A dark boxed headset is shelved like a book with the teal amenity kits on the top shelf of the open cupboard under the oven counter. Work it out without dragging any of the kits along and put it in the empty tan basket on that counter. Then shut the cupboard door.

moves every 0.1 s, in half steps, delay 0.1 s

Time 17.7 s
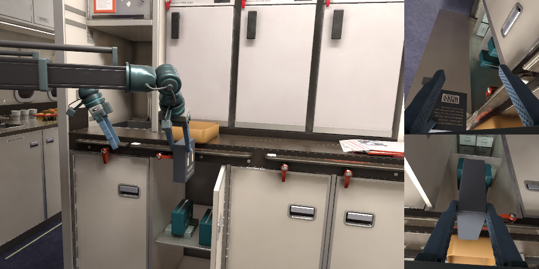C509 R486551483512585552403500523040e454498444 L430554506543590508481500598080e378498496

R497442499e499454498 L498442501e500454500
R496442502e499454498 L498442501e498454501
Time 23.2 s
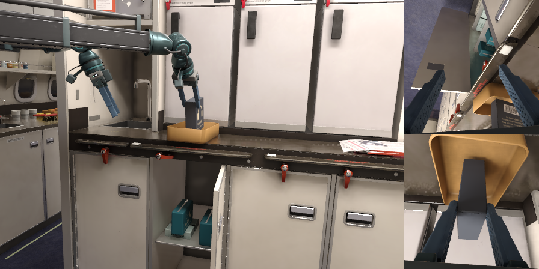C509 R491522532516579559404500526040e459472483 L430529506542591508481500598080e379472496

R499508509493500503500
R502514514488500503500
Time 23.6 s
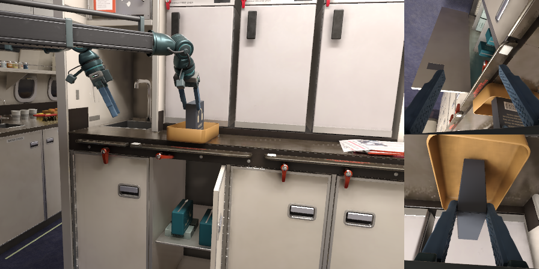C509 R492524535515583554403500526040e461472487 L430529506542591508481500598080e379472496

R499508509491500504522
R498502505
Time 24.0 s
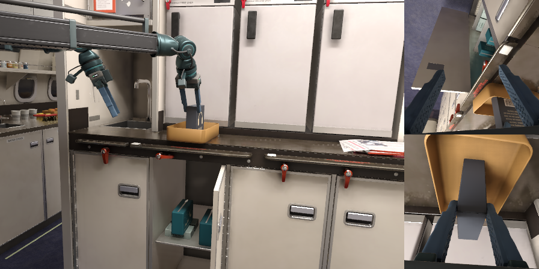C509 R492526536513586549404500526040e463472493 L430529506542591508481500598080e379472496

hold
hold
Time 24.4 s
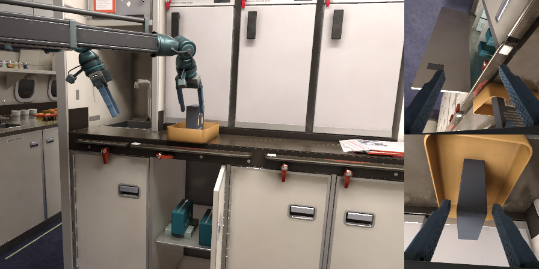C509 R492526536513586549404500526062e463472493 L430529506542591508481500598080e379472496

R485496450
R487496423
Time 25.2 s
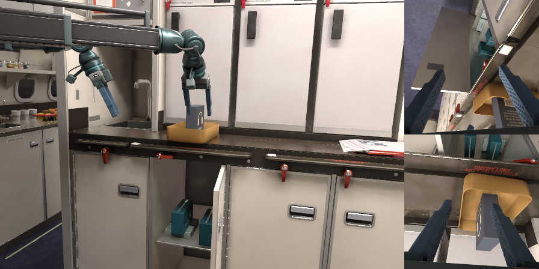C509 R501526507511586550402500522054e468472468 L430529506541591508481500598080e379472496

R562494426502494499496
R562494426502494499500
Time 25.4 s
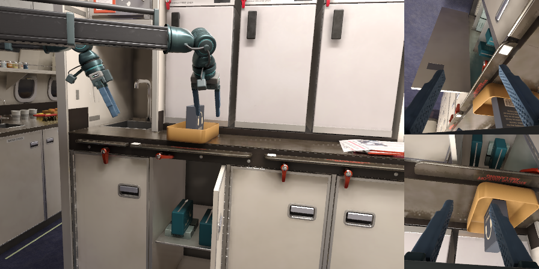C509 R508526499510585551402500520050e476472461 L430529506541591508481500598080e379472496

R562494426502494499496
R562494426502494499500
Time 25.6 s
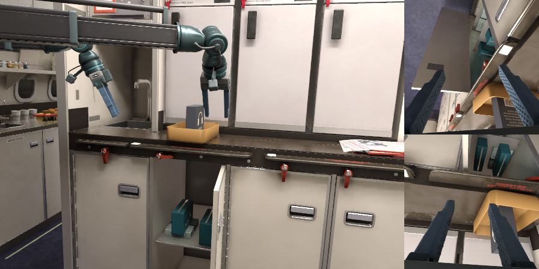C509 R514525492509585552402500518046e482472454 L430529506541591508481500598080e379472496

R557494430502496499496
R550494439502496499500
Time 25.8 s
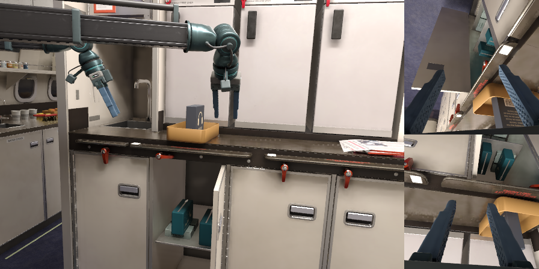C509 R521525484508584553401500516042e490472447 L430529506541591508481500598080e379472496

R539494453502496499496
R521494473
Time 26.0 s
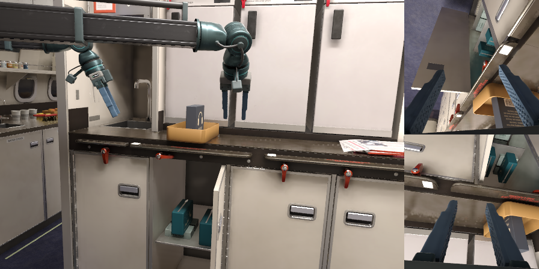C509 R526525478507584554401500514038e496472441 L430529506541591508481500598080e379472496

R505496491500500500496
hold
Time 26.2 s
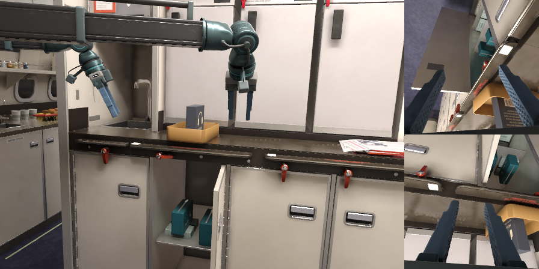C509 R528525476507584554401500513034e499472438 L430529506541591508481500598080e379472496

R496496502500500500496
hold
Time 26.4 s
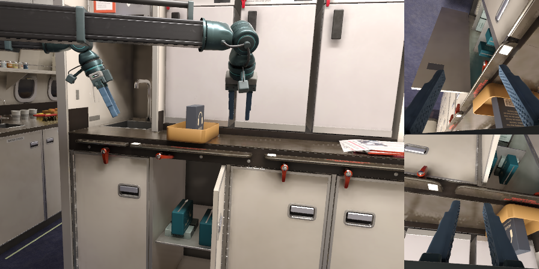C509 R528525476507584554401500514030e499472438 L430529506541591508481500598080e379472496

R498496501500500500496
R496496500
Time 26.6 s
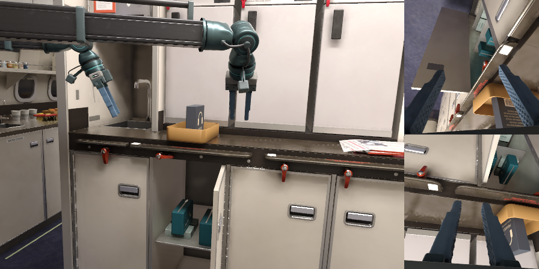C509 R528525476507584554401500514026e499472438 L430529506541591508481500598080e379472496

R494494501502500499496
hold
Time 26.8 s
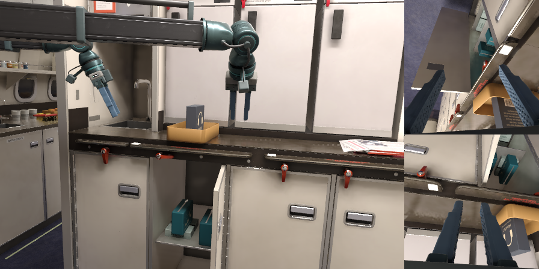C509 R528525476507584554401499514022e499472438 L430529506541591508481500598080e379472496

R496496502499500498496
hold
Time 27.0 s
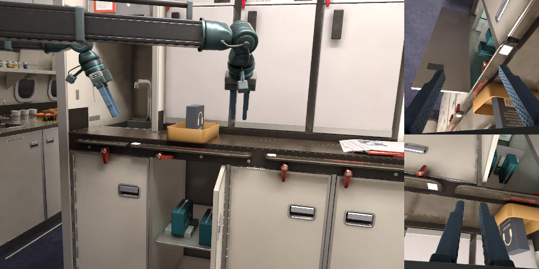C509 R528525476507584554401500514018e499472437 L430529506541591508481500598080e379472496

R498496501500500500496
hold
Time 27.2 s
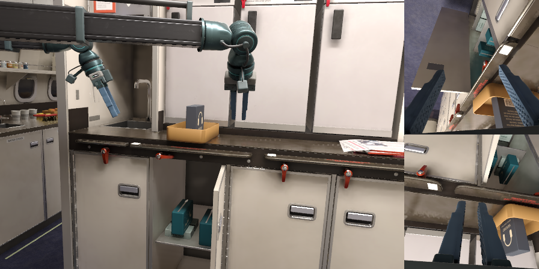C509 R528525476508584554401500513014e498472438 L430529506541591508481500598080e379472496

R497496499500500500496
hold
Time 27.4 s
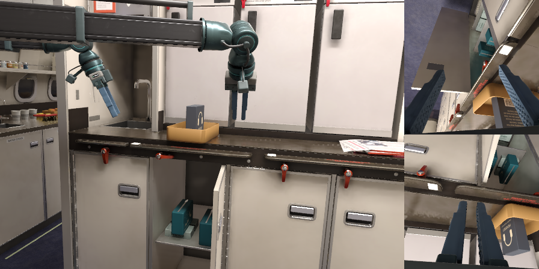C509 R528525476507584554401500514009e499472438 L430529506541591508481500598080e379472496

R496496502500500500497
R498500501 L497502499
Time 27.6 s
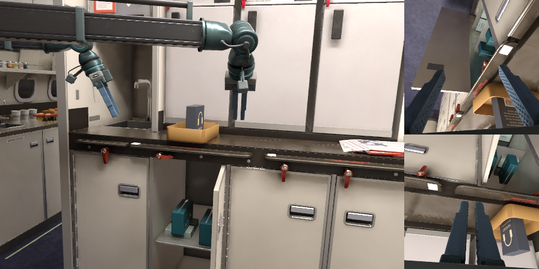C509 R528525476507584554401500514003e499472438 L430529506541591508481500598080e379472496

R498508501500500500497e500512500 L497510499e500512500
R497518499e499522498 L498520501e500522500
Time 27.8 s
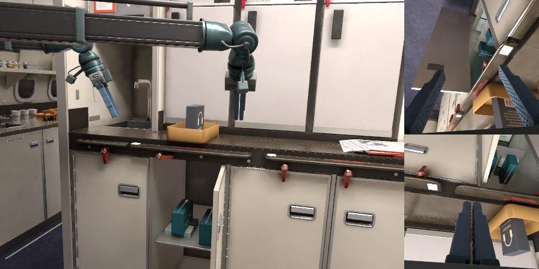C509 R528525476507584554401500514000e499472438 L430530506541591508481500598080e379472496

R496528500e499532498 L496528502e501532502
R496536500e498540501 L496538502e503540501
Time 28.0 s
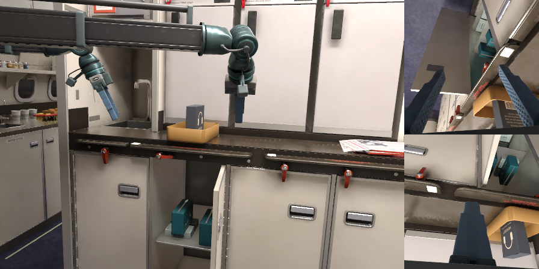C509 R528528476507584554401500514000e499474438 L430532506541591508481500598080e379474496

R498544501e500544504 L497546499e504544500
R498554501e501546508 L498556501e510546502
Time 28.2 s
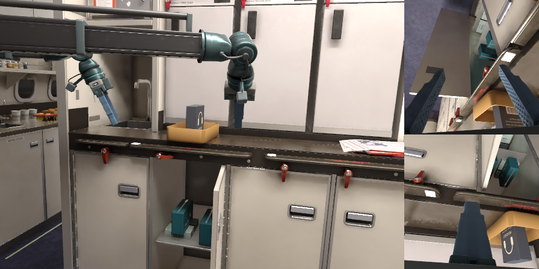C509 R528533476507584554401500514000e499478438 L430537506541591508481500598080e379478496

R498554501e501546508 L498556501e510546502
R496550500e499546503 L498552501e504546500
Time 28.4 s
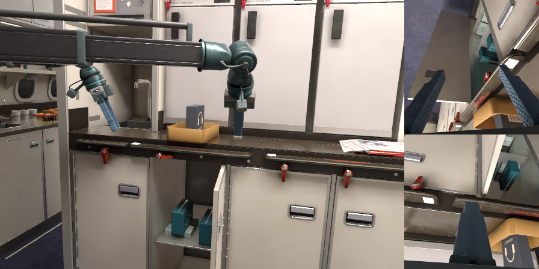C509 R528538476507585553401500514000e499483438 L430542506540591508481500598080e380483496

R497548499e500546500 L496552500e502546499
R497548499e500546500 L496552500e502546499
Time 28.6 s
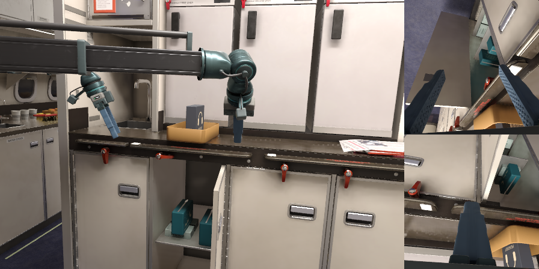C509 R528543476507585553401500514000e499488439 L431547506540591508481500598080e380488496

R498548501e500546500 L497552499e502546499
R498552501e499546503 L497554499e504546500
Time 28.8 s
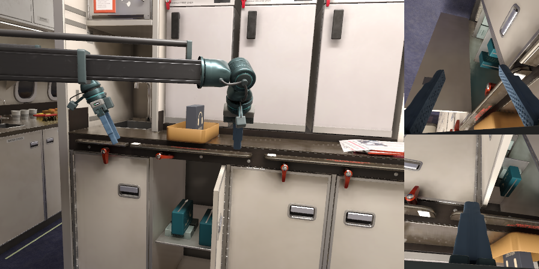C509 R528548476507585553401500514000e499493439 L430552506540591508481500598080e380493496

R497550499e501546502 L498554501e503546501
R496550500e498546501 L498554501e503546501
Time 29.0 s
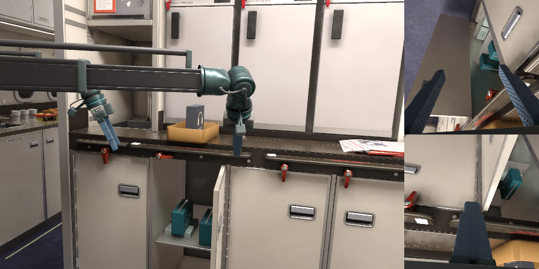C509 R528553476507585552401500514000e499498439 L430557506540591508481500598080e380498496

R496548500e500546500 L498552501e503546501
R498548501e501546502 L496552500e500546500
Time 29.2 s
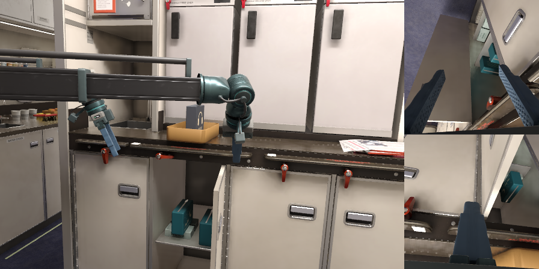C509 R528558476507585552401500514000e499503439 L430562506540591508481500598080e380503496

R498548501e500546500 L496550500e500546500
R498550501e501546502 L498552501e503546501
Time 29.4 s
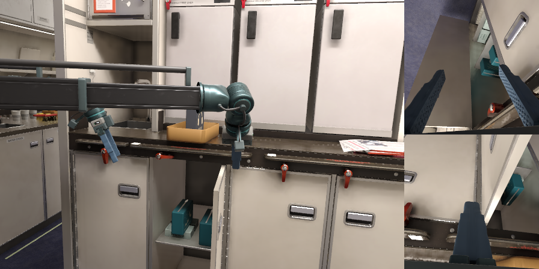C509 R528563476507585553401500514000e499508439 L430567506540591508481500598080e380508496

R497548499e500546500 L498550501e503546501
R497550499e501546502 L498554501e504546500
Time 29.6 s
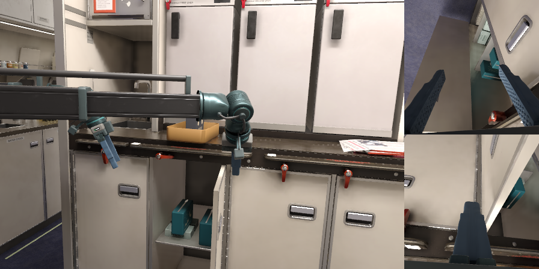C509 R528568476507585552401500514000e499513439 L430572506540591508481500598080e380513496

R497548499e500546500 L497552499e502546499
R498548501e501546502 L497552499e502546499
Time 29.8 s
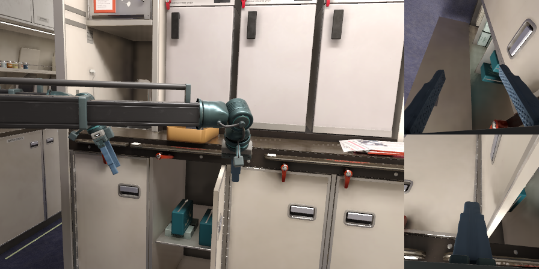C509 R528573476507585552401500514000e499518438 L430577506540591508481500598080e380518496

R498548501e500546500 L497550499e500546500
R498546501e500546500 L498550501e500546500
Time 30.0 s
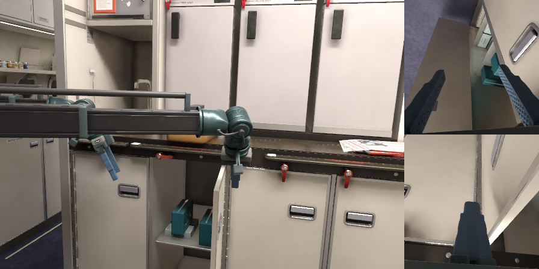C509 R528578476507585553401500514000e499523438 L430582506540591508481500598080e380523496

R498542501e498546496 L498544501e498546501
R497532499504500498500e498542494 L498534501e494542501
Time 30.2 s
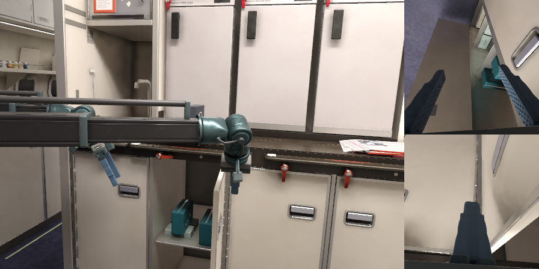C509 R528583476507584553401500514000e499528438 L430587506540591508481500598080e380528496

R497520499e498528496 L496522500e496528500
R497506499e499512498 L497508499e500512500
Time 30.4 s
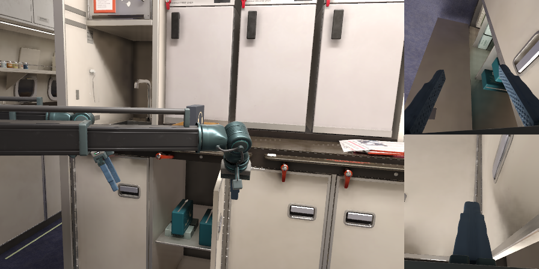C509 R528587476507584554401500514000e499533438 L430591506542591508481500598080e379533496

R498498501 L498500501
hold
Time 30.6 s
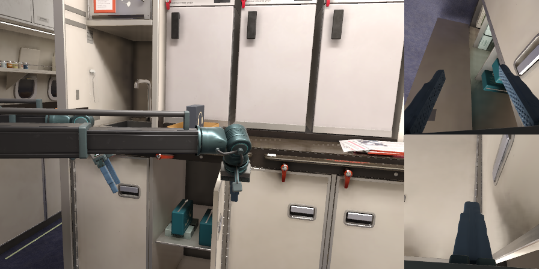C509 R528588476507584554401500514000e498535438 L430592506542591508481500598080e379535496

hold
hold
R479496502
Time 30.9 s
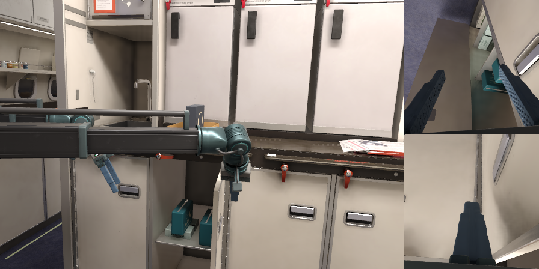C509 R528587476507584554401500514000e499535438 L430592506541591508481500598080e379535496

R463496505
R449496507
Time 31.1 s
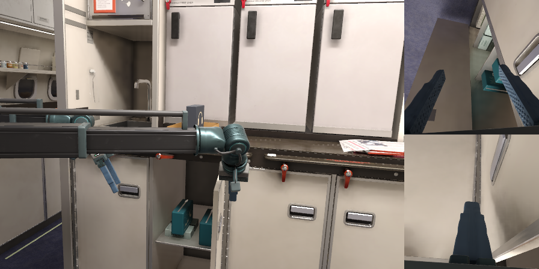C509 R526588476507584554401500513000e497535438 L430592506541591508481500598080e379535496

R442496507500502500500
R432496514
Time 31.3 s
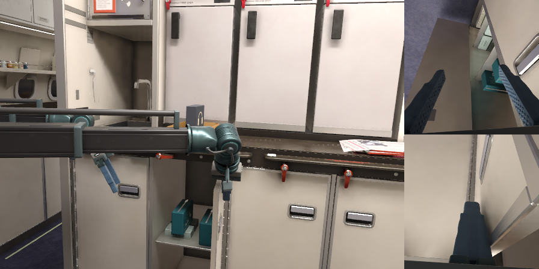C509 R521587477508584554401500514000e493535438 L430592506541591508481500598080e379535496

R426496521500504500500
R421496534
